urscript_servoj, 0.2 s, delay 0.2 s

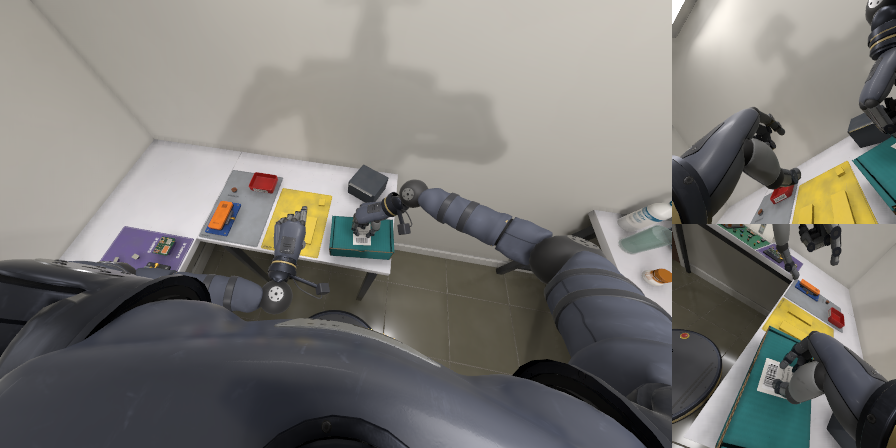R joints 53 26 -86 79 95 -50 -50, 436 -7 99, -17 1 -99, -4 100 1, 9, tips 14 30 124, 15 64 125, 7 44 74, -10 40 66, -21 39 60. L joints 9 47 -81 122 -73 -84 101, 388 167 204, 77 9 -64, -64 -1 -77, 40, tips 15 -9 124, 15 -85 125, 6 -44 74, -10 -40 66, -21 -39 59. Torso joints 877. Base. Head 12 62. Camera 114 14 766, 45 10 -89, 21 -98 0
servoj([0.9211, 0.4472, -1.4979, 1.3861, 1.6588, -0.8737, -0.8678]) # right
rq_move(232) # right
set_thumb([0.014, 0.030, 0.124]) # right
set_index([0.015, 0.064, 0.125]) # right
set_middle([0.007, 0.044, 0.074]) # right
set_ring([-0.010, 0.040, 0.066]) # right
set_little([-0.021, 0.039, 0.060]) # right
servoj([0.1584, 0.8250, -1.4106, 2.1257, -1.2693, -1.4624, 1.7584]) # left
rq_move(150) # left
set_thumb([0.015, -0.009, 0.124]) # left
set_index([0.015, -0.085, 0.125]) # left
set_middle([0.006, -0.044, 0.074]) # left
set_ring([-0.010, -0.040, 0.066]) # left
set_little([-0.021, -0.039, 0.059]) # left
set_torso([0.877])
set_base([0.000, 0.000, 0.0000])
set_head([0.2138, 1.0891])

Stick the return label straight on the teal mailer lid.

servoj([0.8787, 0.4527, -1.5044, 1.3874, 1.6382, -0.8432, -0.8817]) # right
rq_move(229) # right
set_thumb([0.015, 0.029, 0.124]) # right
set_middle([0.006, 0.044, 0.074]) # right
set_little([-0.021, 0.039, 0.059]) # right
servoj([0.1572, 0.8240, -1.4105, 2.1217, -1.2711, -1.4633, 1.7608]) # left
set_thumb([0.015, -0.010, 0.124]) # left
set_base([0.000, 0.000, -0.0006])
